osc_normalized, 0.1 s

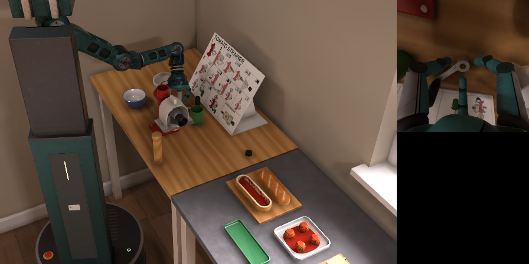R 237 -467 894, 0 0 -100, 100 8 0, 52, tips 0 -34 152, 30 17 152, -29 17 152. Base. Camera -1753 -384 2335, 77 -7 -63, -9 -100 0

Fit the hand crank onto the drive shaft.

[0.001, 0.000, -0.030, 0.004, 0.002, 0.000, 0.30, 0.000, 0.000, 0.000, 0.000, 0.000, 0.000, 0.000, 0.000, 0.000, 0.000, 0.000, 0.000]
